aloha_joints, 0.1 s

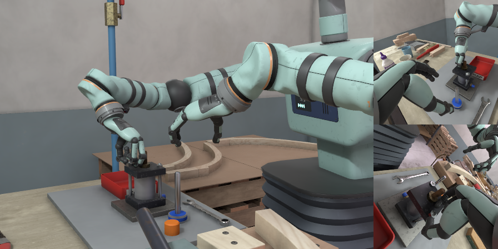R joints 77 27 -45 59 136 -112 -39, 547 -41 110, 0 1 -100, -48 88 1, 14, tips 16 19 91, 14 55 92, 6 36 57. L joints 54 76 -36 130 91 -61 85, 448 130 200, -11 -56 -82, -98 20 0, 60, tips 12 -3 105, 20 -75 105, 6 -76 105. Torso joints 222. Base. Camera 705 865 346, -30 -94 -15, -95 31 0
[0.949, 1.322, -0.630, 2.271, 1.591, -1.060, 1.488, 0.75, 0.012, -0.003, 0.105, 0.020, -0.075, 0.105, 0.006, -0.076, 0.105, 1.352, 0.479, -0.784, 1.036, 2.377, -1.959, -0.683, 0.18, 0.016, 0.019, 0.091, 0.014, 0.055, 0.092, 0.006, 0.036, 0.057, 0.222, 0.000, 0.000, 0.000]

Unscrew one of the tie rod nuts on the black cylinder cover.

[0.949, 1.322, -0.630, 2.270, 1.591, -1.060, 1.488, 0.75, 0.012, -0.002, 0.105, 0.020, -0.075, 0.105, 0.006, -0.076, 0.105, 1.352, 0.479, -0.784, 1.036, 2.377, -1.959, -0.683, 0.14, 0.014, 0.022, 0.091, 0.014, 0.056, 0.092, 0.006, 0.036, 0.061, 0.222, 0.000, 0.000, 0.000]
